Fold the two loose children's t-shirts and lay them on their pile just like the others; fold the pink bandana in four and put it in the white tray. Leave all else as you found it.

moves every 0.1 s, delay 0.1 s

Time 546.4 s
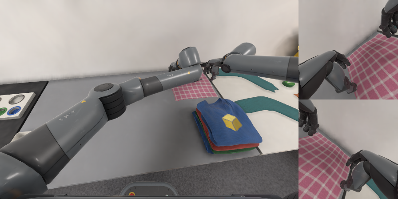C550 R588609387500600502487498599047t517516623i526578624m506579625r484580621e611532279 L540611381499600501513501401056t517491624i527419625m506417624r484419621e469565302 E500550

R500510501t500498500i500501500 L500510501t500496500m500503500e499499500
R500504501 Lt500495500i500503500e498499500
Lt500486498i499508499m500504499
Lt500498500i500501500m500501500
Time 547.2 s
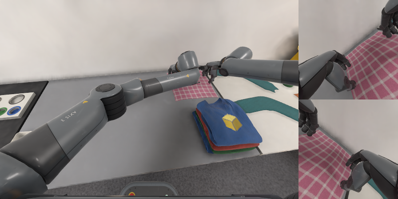C550 R587613388500600502487498599048t517514623i526579624m506579625r484580621e610534281 L540615382500600501513501401046t517485623i526422625m506421625r484420621e469565302 E500550

R499512499 L500512500
R500512499 L500512500
R500511500 L500512500
R499510500 L499511501
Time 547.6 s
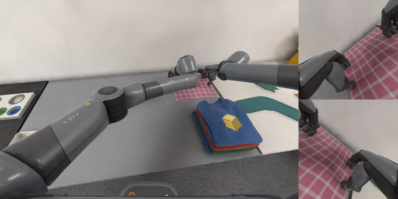C550 R587618387500600502487498599048t517514623i526579624m506579625r484580621e610536282 L540620382500600501513501401047t517485623i526421624m506421624r484420621e471567300 E500550

R499508499 L499508500
R500507499 L500507500
L500506501t499501500
R501506501 L500505501
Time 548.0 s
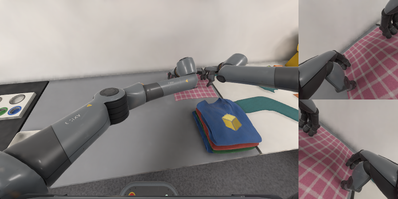C550 R587620388500600502487498599047t516515623i526579624m506579625r484580621e610537283 L540621383500600501513501401046t517484623i526421624m506421624r484420621e472568301 E500550

Rt501499501
R501505500t501502501i500498500m500498500r500497500 Lt500499500i500502500m500502500r500503500
Rt501509500i500495500m500497500r501493500 Lt500492500i500505500r501506500
R501505500t502519497i499490499m500494499 Lt501482498i499510499m500505499
